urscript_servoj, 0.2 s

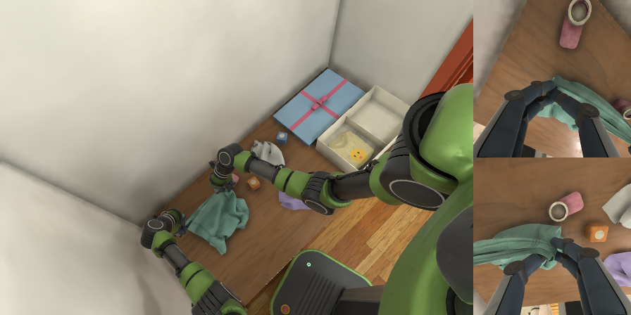R joints -1 16 68 39 -72 104, 586 -144 133, 0 0 -100, -36 -93 0, 0, tips 0 -5 146, 12 6 148, -12 4 147. L joints -7 31 46 40 -64 100, 646 84 132, -1 1 -100, 29 -96 -1, 0, tips 0 1 145, 12 -4 146, -12 -1 146. Torso joints 795. Base. Camera 185 80 1257, 35 -29 -89, -83 -54 -15
servoj([-0.0215, 0.2829, 1.1939, 0.6812, -1.2522, 1.8142]) # right
rq_move(255) # right
set_thumb([0.000, -0.005, 0.146]) # right
set_index([0.012, 0.006, 0.148]) # right
set_middle([-0.012, 0.004, 0.147]) # right
servoj([-0.1295, 0.5386, 0.7956, 0.7019, -1.1193, 1.7537]) # left
rq_move(255) # left
set_thumb([0.000, 0.001, 0.145]) # left
set_index([0.012, -0.004, 0.146]) # left
set_middle([-0.012, -0.001, 0.146]) # left
set_torso([0.795])
set_base([0.000, 0.000, 0.0000])

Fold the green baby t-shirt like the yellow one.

servoj([-0.0164, 0.3245, 1.0689, 0.7021, -1.1868, 1.7509]) # right
set_thumb([0.000, 0.021, 0.131]) # right
set_index([0.012, -0.015, 0.137]) # right
set_middle([-0.012, -0.016, 0.137]) # right
servoj([-0.1309, 0.6443, 0.5384, 0.7590, -1.0055, 1.6353]) # left
set_thumb([0.000, -0.020, 0.131]) # left
set_index([0.012, 0.012, 0.137]) # left
set_middle([-0.012, 0.014, 0.137]) # left
set_base([0.000, 0.000, 0.0003])
